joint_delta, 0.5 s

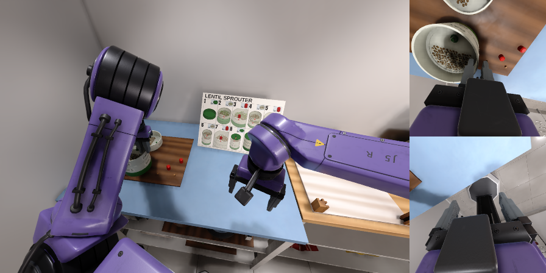R joints 125 18 80 109 92 98 -124, 358 23 238, 0 0 -100, 0 -100 0, 94. L joints 139 -2 -47 106 55 -60 -23, 411 501 132, 1 1 -100, 44 -90 0, 20. Torso joints 708. Base. Camera 125 40 631, 66 35 -67, 47 -88 0

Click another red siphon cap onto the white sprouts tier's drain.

R500498500498500501499500 L514402570538529497558515 B500500500
